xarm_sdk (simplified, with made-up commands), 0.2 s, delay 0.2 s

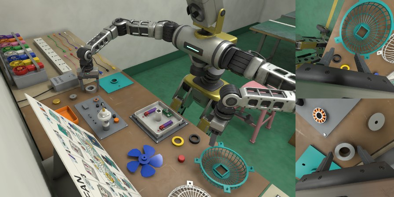R 494 -384 27, 0 0 -100, 87 -50 0, 76. L 286 324 100, 0 0 -100, 96 27 0, 64. Base. Camera 845 585 718, -49 -61 -62, -79 61 2
right.set_servo_cartesian([493.9, -384.0, 27.0, 180.0, 0.2, 60.3])
right.set_gripper_position(586)
left.set_servo_cartesian([286.1, 324.2, 99.7, -179.9, 0.1, 105.6])
left.set_gripper_position(492)
base.move(0.0, 0.0, 0.0)

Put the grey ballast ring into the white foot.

right.set_servo_cartesian([493.9, -384.1, 24.0, 180.3, -0.2, 60.3])
right.set_gripper_position(277)
base.move(0.1, 0.0, 0.0)
